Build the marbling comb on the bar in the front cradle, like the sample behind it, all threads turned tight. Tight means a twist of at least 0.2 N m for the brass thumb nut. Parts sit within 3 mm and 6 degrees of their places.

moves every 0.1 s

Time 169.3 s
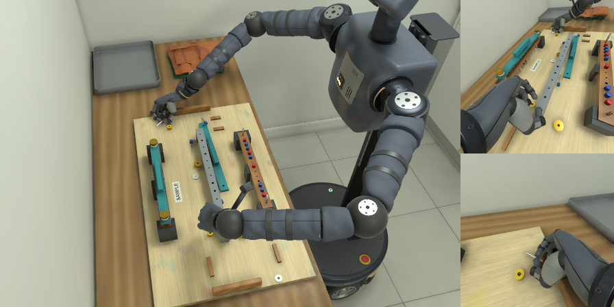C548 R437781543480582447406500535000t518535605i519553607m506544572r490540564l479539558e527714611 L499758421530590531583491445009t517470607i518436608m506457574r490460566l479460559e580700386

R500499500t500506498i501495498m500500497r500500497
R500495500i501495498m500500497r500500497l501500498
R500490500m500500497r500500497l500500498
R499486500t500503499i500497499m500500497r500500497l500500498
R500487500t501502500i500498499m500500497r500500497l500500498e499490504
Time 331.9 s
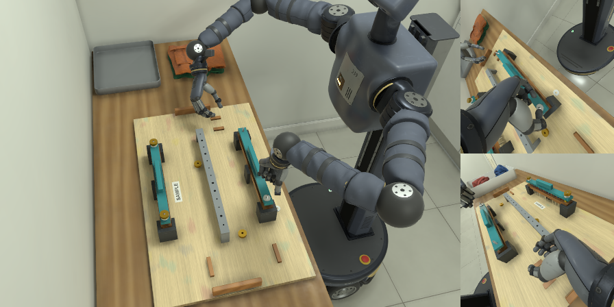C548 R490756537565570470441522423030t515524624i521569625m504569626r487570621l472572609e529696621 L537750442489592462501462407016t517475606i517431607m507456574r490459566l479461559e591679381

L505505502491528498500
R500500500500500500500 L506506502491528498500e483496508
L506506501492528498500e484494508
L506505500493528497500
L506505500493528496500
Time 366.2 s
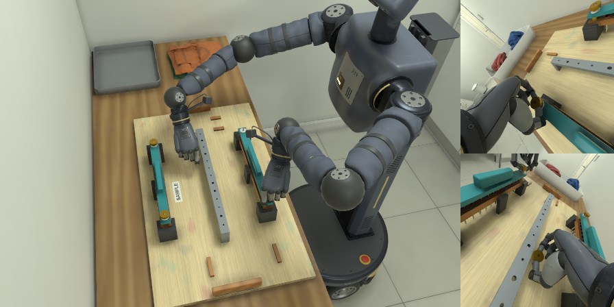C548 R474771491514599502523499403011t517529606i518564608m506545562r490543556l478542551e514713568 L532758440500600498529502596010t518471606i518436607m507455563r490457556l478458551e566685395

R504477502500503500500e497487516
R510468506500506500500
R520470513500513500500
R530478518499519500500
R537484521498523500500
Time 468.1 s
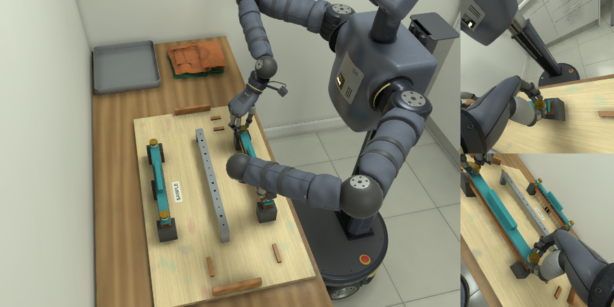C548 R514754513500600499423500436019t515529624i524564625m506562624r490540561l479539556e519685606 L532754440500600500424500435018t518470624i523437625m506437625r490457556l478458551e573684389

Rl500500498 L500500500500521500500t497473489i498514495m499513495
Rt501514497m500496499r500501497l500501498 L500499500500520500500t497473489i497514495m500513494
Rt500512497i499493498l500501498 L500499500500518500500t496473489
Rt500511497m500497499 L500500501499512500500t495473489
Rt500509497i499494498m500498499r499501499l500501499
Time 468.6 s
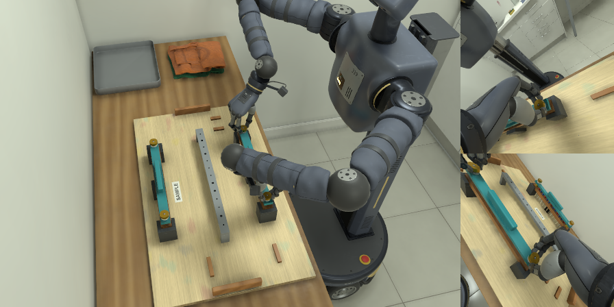C548 R514754512500600499423500436019t515528624i524563625m506562625r491541557l479540552e519685606 L532754440500600500406500466016t520469624i523438625m506438624r490457556l478458551e568683393

Rt500508498i499495498r499501499l500501499 L501499500500501500500
Rt500507499m501499500 Lt493473488m499512495
Ri499495499r500501499 Lt496481493i499510497m500508497
Rt500510498m500498500 Lt498494498i500503499m500503499
Lt500501500i500499500m501499500
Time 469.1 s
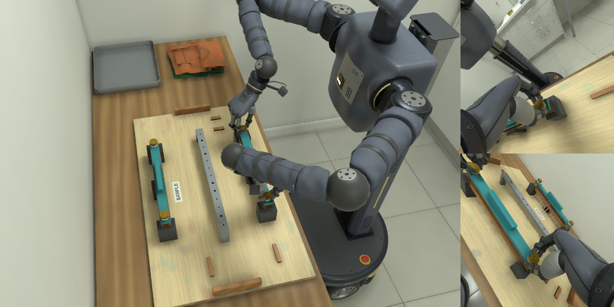C548 R514754513500600499423500436020t515528624i524564626m506562625r490542556l478541551e519685606 L532754440500600500406500467017t520470624i523438625m506438625r490457556l478458551e568683393

Rt500508498 Lt500502500i500498500m500498500
Rt499506498i499496498m500499499 Lt500503500i500496500m500497500
Rt499505499i500496499r500500501l500500501 Lt499504500i500495500m500496500
Rt499504499i500497499m501500500r500500502 Lt497506500i500495500m500494500r500501502l500501501
Rt500506499i499496499m500499500l501499502 Lt496504500i500496500r500502506l500502505
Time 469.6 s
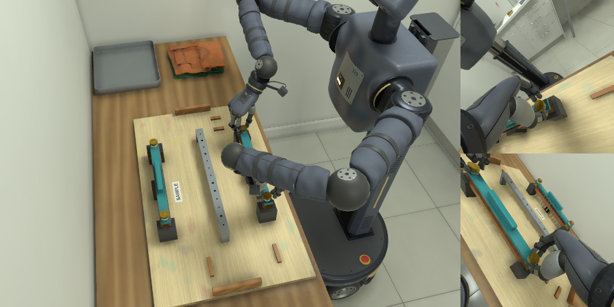C548 R514754513500600499423500436021t515528624i524564625m506562625r490542557l478541552e519685606 L532754440500600500406500467028t520475624i523432625m506432625r490457556l478459551e568683393

Rt500507498l501500501 Lt496502500r500502504l500502504
Lr500503504
Li501499500r500501505l501501503
Rr500500499 Ll501501503
Rt500508498i500495499m500498499l500500499
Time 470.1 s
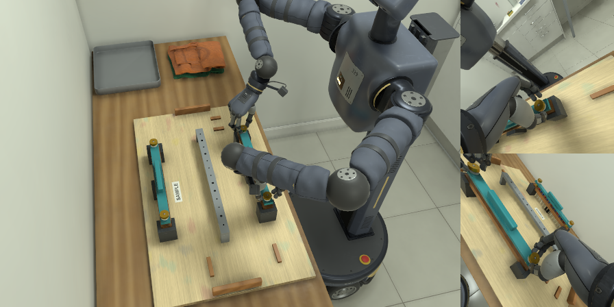C548 R514754513500600499423500436020t515528624i524564625m506563625r490542558l479541553e519685606 L532754440500600500406500467033t516477624i524429625m506430625r490460564l479461557e568683393

Rr500500498 Lt499500500l500500502
Rt500509498i499494498m500497499r500501498l500500499 Lr500500501
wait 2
Ri499495499l500501499
hold
L500501500
hold
Rt500507498m501499499
Rm501499500
Rl500499501
hold
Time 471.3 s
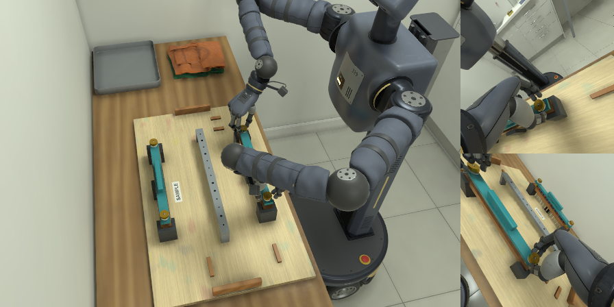C548 R514754513500600499423500436020t515528624i524563625m507563625r490543556l478542551e519685606 L532754440500600500406500467033t515477624i524429625m506430625r490460566l478461559e568684393

Rt500514496i499492497m500495498r500499501l501499501 L500500500500507500500t500496500i500504500m500504500
Rt501521494i498489497m499492497 L500499500500517500500e492495507
Ri498489496r499500500 L500499501500517500500i500504500m500504500
Rt502522494i498488497m499492497l500501499 Lt500497500i500504500m500504500
Ri498488496 Lt500497500i500504500
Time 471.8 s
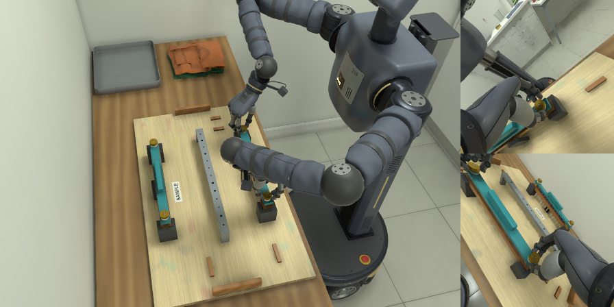C548 R514754513500600499423500436018t515529624i524563625m506562625r490543556l478541552e519685606 L532754441500600500401500486024t515473624i524434625m506434625r490460566l478461559e565682396

Rt501521493m500492497 Lt500497500
R500500500500505500500 Lt500495499i499502499m500502499
R500500500500513500500 Lt502484495i498507498m500506497r500500498l501499498
R499500500500518500500 Lt503475491i498511496m500511495r500500497
R499500500501520500500e491502480 L500500499t503478492m500509496l501499497
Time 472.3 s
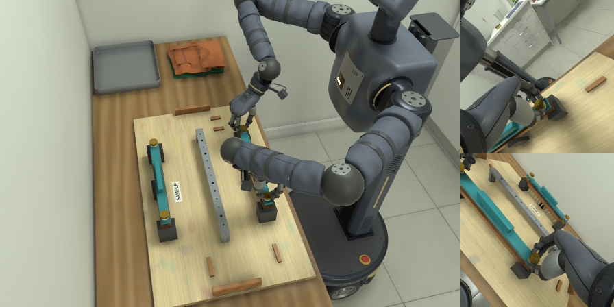C548 R515754512500600499416500446018t513529624i524563625m506562625r489543556l478542551e517686603 L532754441500600500401500485019t515471624i523436625m506437624r490460565l479461558e565682396

R499500501501521500500t504522492i498488496m500491496 Lt503478493i499511497m500510497r500500497
R499500501501521500500t506525491i497486495m500489495 Lt503479493r500500497l500500498
R499500501500521500500t508527489i497485494m500488494 Lt503480493i499510497m499509497l500500498
R499500501500521500500t510528489i497484494m499487494 Lt503482494i499508497m499507497r500500497l500500498
R500499500500516500500t510524491i497486495m499491496 Lt502486496i499506498m500505498l500499498
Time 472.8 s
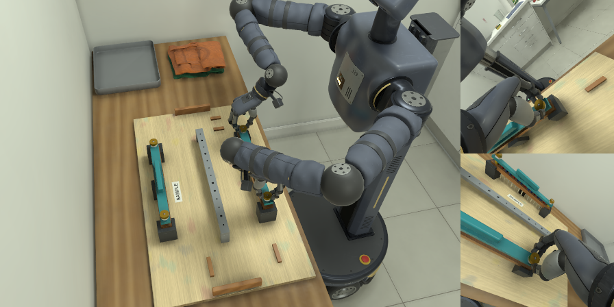C548 R514754513500600499402500481016t509531623i524562625m507560624r489543556l478542551e513689592 L532754440500600500401500485018t515470624i524437625m506438624r491460561l479460555e565682396

Rt511526490i497485495m499490496 Lt502488497i499505499m500504499r500500497l500499498
R499500500501502500500t512528489i497484494m500489495 Lt502489498r500499498l500499498
Rt513528489i497484494 Lt502490498m500504499l500499498
Lt502491498i499504499m500503499r499499499
Rt511523492i497487495m499491496 Lt502492498i499503499m500502499r499499499
R500499500t504509498i499495499m499497499 Lt502493498
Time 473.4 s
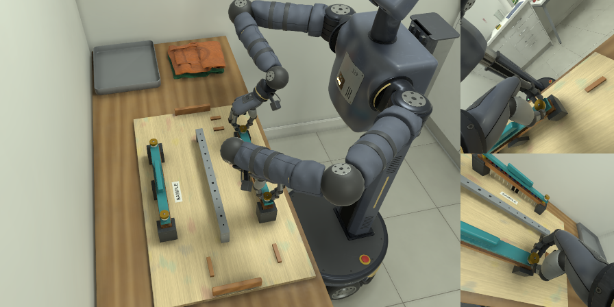C548 R514754513500600500400500491015t509531623i525561625m507560624r489543556l478542551e512690590 L532754440500600500401500485020t515471624i524436625m506437625r490459557l478458551e565682396

Rt500499500i501501500m500501500 Lt502494498i499503499m500502499r500498499
Rt500498500i500502500m500502500
Rt500497500i500503500m500503500 Lt502491498i499504499m500503499
Rt501497500i500504500m500504500 Lt502487497i499506498m500505498
Rt503494500i500507500m500508500r500500503l500500502 Lt502485496i499507498m500506498
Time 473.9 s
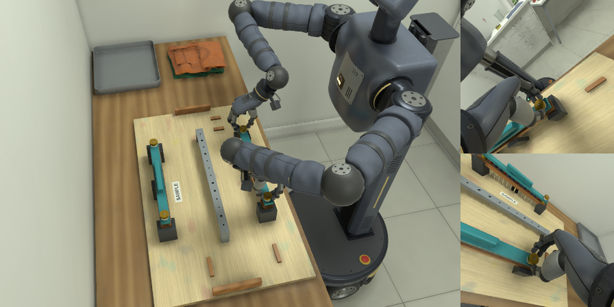C548 R514754513500600500400500491024t509526624i525566625m506564625r489543556l478542551e512690590 L532754440500600500401500485019t515471624i523436625m506437625r490457556l478458551e565682396

Rt504495500i499506500r500500504l501498505 Lt502486496
Rt504497501m500505501r501497505l501497505 Li499508498
Rt503500501r500498505l501498505
Rr500500503l500500503 Lt502487497
Rr500501503l500500502 Lt502488497i499507498
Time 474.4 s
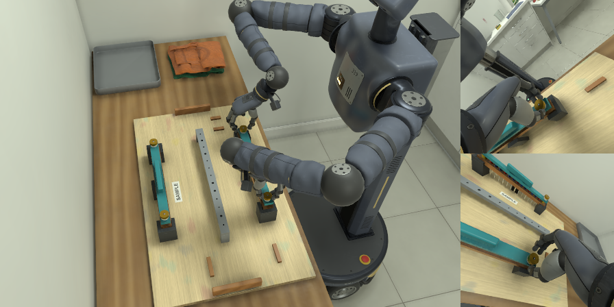C548 R514754513500600500400500491033t514523625i524571625m506571626r490541563l478540558e512690590 L532754440500600500401500485019t515471624i524436625m506437625r490457556l478458551e565682396

Rt501500500r500500502l500500502
Rr500499503 Lt502489497i499506498m500504498
Rr500499501 Lt501490498m500504499
Rr500499501 Li499505499
Lt501491498
Rt500504500i500497500m500496500 Lt502488497i499506499
R500500499500497500500t500506500i500495500m500494500e500496502 Lt503479493i499511496m500509496r500500501l500500501
R500500498500494500500e501496502 Lt504471488i498515494m499514494
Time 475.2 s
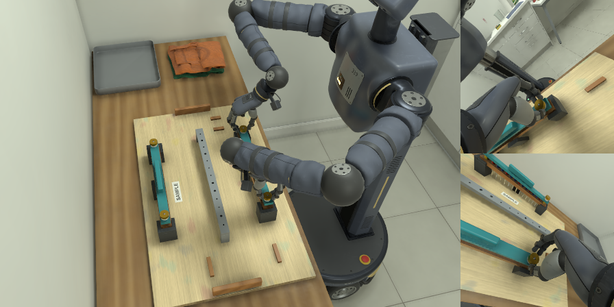C548 R514754512500600500401500488026t515526625i524567625m506566626r490540566l478539559e512689590 L532754440500600500401500485018t515470624i524437625m506437625r490457557l478458551e565682396

Rt500501500i500495500m500496500 Lt504471488i498515494r499500500
Rt501506499i499498500m500498499l501500500 Lt504470488i497516495m499514494l500500499
R500500500500499500500t502515495i499495498m500495497r500500497l501500498
Rt503522493i499493497m499492496 L500500500500501500500r500499499
Rt502517495i499495498m499495498r500500497l501500497 L500500500500508500500
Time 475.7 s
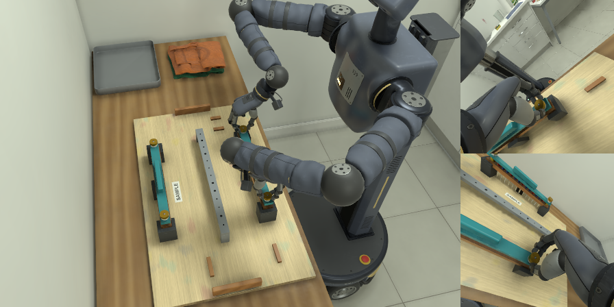C548 R515754512500600500401500485019t514530624i523564624m506562624r490540564l479539558e513689591 L532754440500600500401500486017t515470624i524437625m505439624r489457556l478458551e565682396

Rt502517495i499493498m499494498r500500497 L500500500500516500500
Rt503518494r500500497l501500498 L500500501500520500500
Rt503520494i499491498m500492498r500500497l500500498 L500500500500520500500e492494508
Rt503519494r500500497l500500498 L500501500500520500500t501470487m501511495
Rt503518495i499492498l500500498 L500501500499521500500t498473489i498515494m501509496
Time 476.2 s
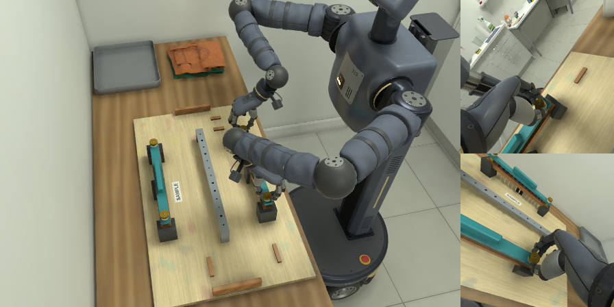C548 R515754512500600500401500485018t514530624i524563625m506561625r490540560l479540554e513689591 L532754441500600500403500523016t521469624i524437626m505440624r490457556l478458551e561681399

Rt502516496i499493498m500494498r500501497l500501498 L500500499499521500500t497471488i498517494m501510496
Rt502513497i499495499m500496498l500501498 L500500499500520500500t495471488
Rt502511497i499496499m500497498l500501498 L500500499500513500500t494471488i497516494
Rt502509498i499498499m500498499r500501499
Rt501507498m500499499l500501499
Rt501506498r499502499
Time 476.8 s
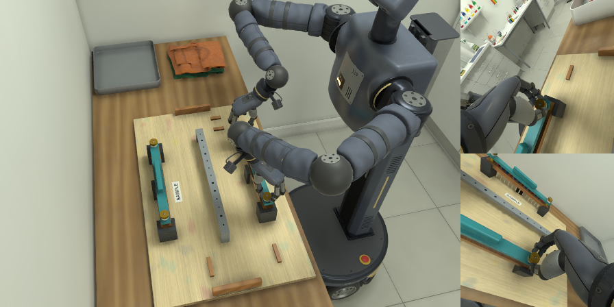C548 R515754512500600500401500485019t514529624i523564625m506562624r490542556l478542551e513689591 L532754441500600500411500545015t521469624i524437625m505441624r490457556l478458551e559681401

Rt501508498i500497499m500498499 Lt497477492i497513496m500508497
Rt501511497i500495499m500496499 Lt497491498i499505499m500503499
Rt502515496i499494498m500494498r500501500 Lt500501500i500499500m500499500
Ri499493498 Lt500502500i500498500m500498500
Lt499503500i500497500m500496500
Lt499503499i500496499m500495500
Rt502513496 Lt496506500i500494500m501490501r500500503l500501501
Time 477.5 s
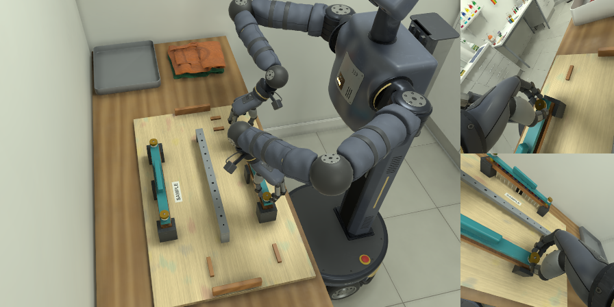C548 R515754512500600500401500485018t514530624i524564625m506562624r490543556l478542551e513689591 L532754441500600500411500545023t522473624i524433625m505437624r490457556l478458551e559680401

Rt502513497i499494499 Lt495505500i500496500m501491501r500502506l501502505
Lt495503500m501495500r500501504l501501504
Rt502512497m500495499 Lm501499500r500502505l501501503
Rt502511497i499495499m500496499 Lt498500500r500502503l501502503
Rt502510498i499497499m500497499 Lr500502503
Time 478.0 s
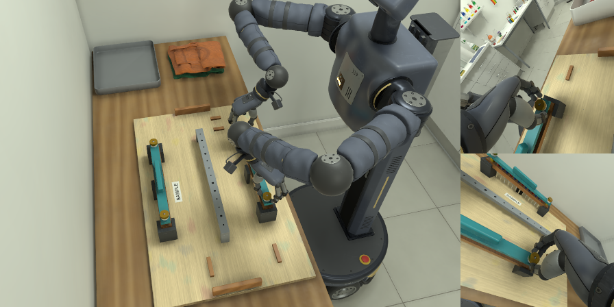C548 R515754512500600500401500485018t514529624i523564625m506562625r490543556l478542551e513689591 L532754440500600500411500545033t516478624i524430625m506429625r490459563l479461556e559680401

Rt501508498m500498499 Li499500500r500501503l501501502
Rt501506498i500498499 Ll500500501
Rm500499499r500500501l501500501 Ll500499501
hold
Rt502509498i499497499m500497499 Ll500499501
Rt502514496i499494498m500494498 Lt500497500i500504500m500503500
Rt503524493i498489497m499490496 L499500499t500496500i500505500m500505500l500500501
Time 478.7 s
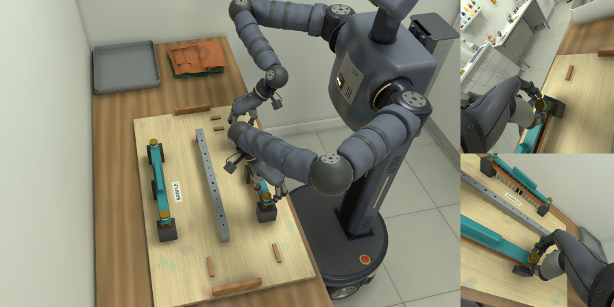C548 R515754512500600500401500485018t514529624i523564625m506562624r490543557l479542552e513689591 L532754441500600500411500545030t515476624i523431626m507431625r490460566l478461559e559680401

Rt504530488i498486495m499487494 L499500498t500496500i500505500
Rr500500499 L499500498t500496500i500504500m500505500
Ri498485495m500487494l500500499 Lt499496500
Rt505529489
R500499500499501500500 Lt500493498i500504498m499503498r500500499l501500499
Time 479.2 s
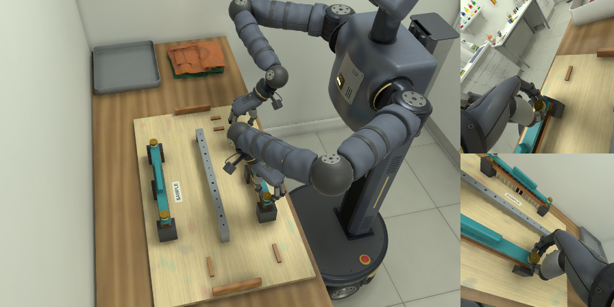C548 R515754512500600500401500485017t513531624i523563625m506561624r490543557l478542551e513689591 L531754440500600500411500545022t515472624i523436626m507435625r490460566l478461559e559680401

R500499499500508500500 Lt502484495i499509497m499508496r500500497l501499498
R499500499500516500500 Lt502481494i499509497m499509496l501499497
R499500499500520500500 Lt501488497i499505499m500506498r500500497
R500500500500521500500e496504478 Li499505499m500506498r500500497l501500498
R500500500500521500500t510530488i498487495r500501499e495494478 Lt501489497r500500497l500500498
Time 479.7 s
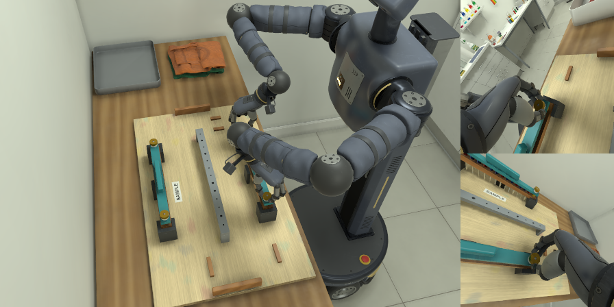C548 R515754512500600499401501516016t509531624i523562625m507562625r490543556l478542551e511691583 L531754440500600500411500545019t515471624i523438625m506436625r490460562l479460556e559680401

R500499500500521500500e495486476 Lt501490497m500506498r500500497l500500498e500499500
R500499500501521500500e496481475 Lt501491498i500504499r500500497l500500498e500500500
R500500500501520500500t513530488m498485493e497480478 Lm500505499r500499497l500499498
R500499500500513500500 Lt500492498m500504499l500499498
Lt500492498i499503499r500499498l500499498
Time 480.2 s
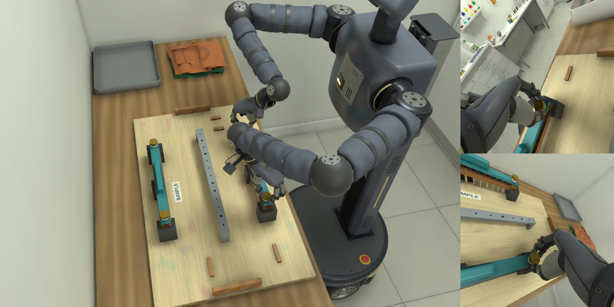C548 R515754512500600499410500544015t509531623i524562625m505561624r490543556l478542551e510684573 L531754440500600500411500545019t515471624i524438625m506437625r490459558l478459552e559681401

R499500501500501500500t514530488 L500500500t500493498i499502499r500499498
Lm500503499l500499499
Lt500494499i500502500r500498499
Rt510521493i498490497m501492497 Lt500493499
Rt503506499i499497499m500498499 Lt500491498
Rt500499500i500501500m500501500 Li499504499m500504499
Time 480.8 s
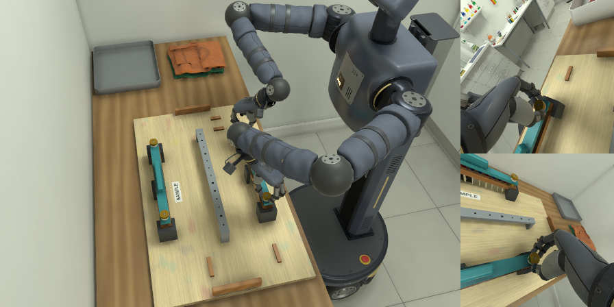C548 R515754512500600500410500544017t509530624i525562625m505561624r490543556l478542551e510684573 L531754440500600500411500545019t515472624i524438625m506436625r490457556l478458551e560681401

Rt500498500i500502500m499502500 Lt500492498i499503499
Rt501498500i500504500m500503500 Lt500494499r499500501
Rt501496500i500505500m500505500r500500501 Lm500503499l501500501
Rt504494500i499506500m501507500r500500503l500499501 Lt500495499i500502500r500501502l501501502
Rt506494500m501506501r500498505l501498505 Lt500495499r500501502
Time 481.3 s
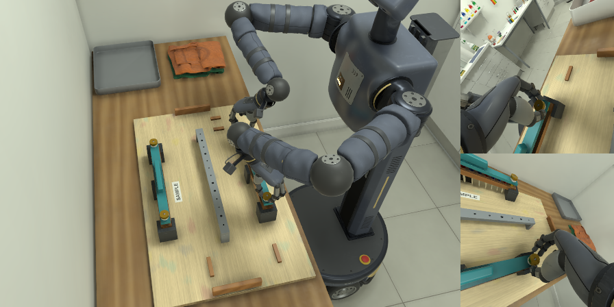C548 R514754512500600500410500545028t510524624i524568625m505566624r490543557l478541551e509684573 L532754440500600500411500545020t515472624i523438625m506436625r490458557l478459552e560681401

Rt505497500m501504501r500497507l500498504 Lr500501502l500501502
Rt503500501m501502501 Lr500500502
Rr500500503l501498503 Lt501496499m500503499l500500502
Rr500500502l501499503 Lt501497499i500501499m500502499r500500502
Rt500501500i500501501m500501500r500500502 Lt501498499l501501502
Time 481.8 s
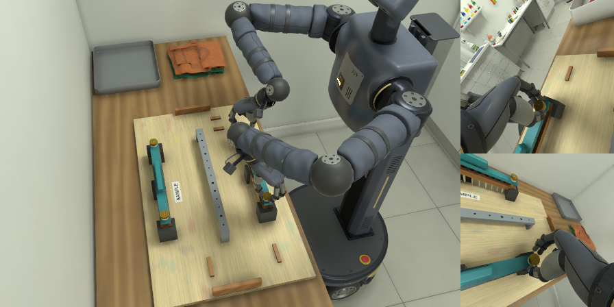C548 R514754512500600500410500545033t515522625i524571625m506570625r490541565l479538558e509684573 L532754440500600500411500545020t515472624i524438625m507436625r490459561l478460555e560681401

Lt500498500r500501502
Rl500500501 Lt500495499i499502500m500503499
Rr500500501 Lt501492498i499504499m500505498r500500499l500499499
Lr500500497l500499498
Rl500501501 Lt501495499i500502499m500503499r500500498
Lt500499500i500501500m500501500r500500501l500501501
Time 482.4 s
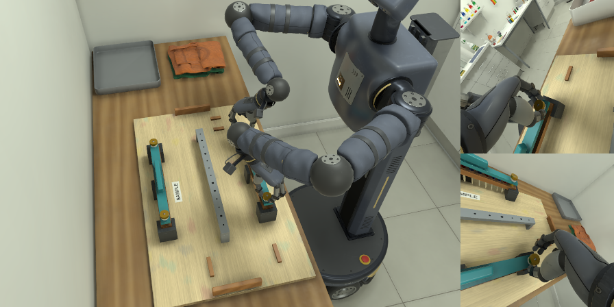C548 R514754512500600500410500545033t515523625i524571626m506571625r490541566l479538559e509684573 L531754440500600500411500545019t515471624i523438625m507436625r490459560l478460555e560681401

Lt500501500i500499500m500499500r500500502l500500501
Lt500503500i500497500m500497500l500500501
Lt500504500i500496500m500496500l501500501
Lt500505500i500494500m500495500r500500501
Lt500503500i500494500m500496500r500500502l500500502
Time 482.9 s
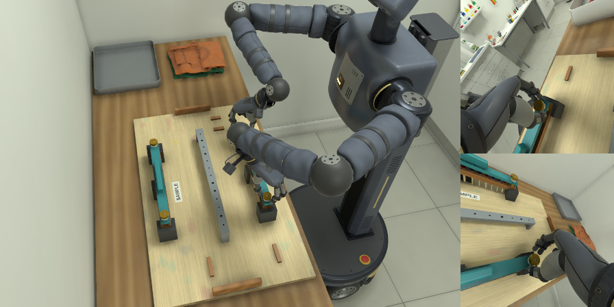C548 R514754512500600500410500545033t515523625i524571626m506571625r490541566l479539559e509684573 L531754440500600500411500545028t515476624i524433625m507432626r490459562l479460556e560681401

Ll500500502
Lr500500502
Lr500500502l500500501
Ll501500501
hold
Lr500501501
Ll500501501
L500500500500497500500
L500500500500486500500
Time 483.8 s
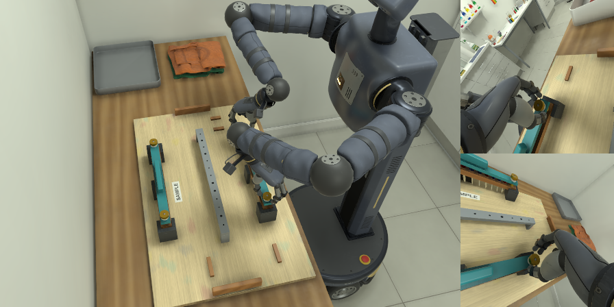C548 R514754512500600500410500545033t515523625i524571626m506571625r490541566l479539559e509684573 L531754440500600500410500544033t515477624i524429625m507429625r490460566l479461559e560681401

L501500500500472500500e506500494
L501500500501458500500
L500500500501449500500
L500500499500446500500e524504479
L501500499500446500500
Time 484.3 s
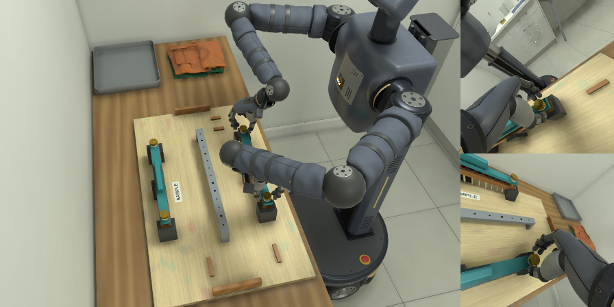C548 R514754512500600500410500545033t515523625i524571626m506571625r490541566l479539559e510684573 L531754440500600500405500468033t515477624i524429625m507429625r490460566l479461560e567683394

L501499500500446501500
L501500500501446501500e540501475
Re500497499 L501500500501446500500
L501499500501445500500
L501499500500445501500
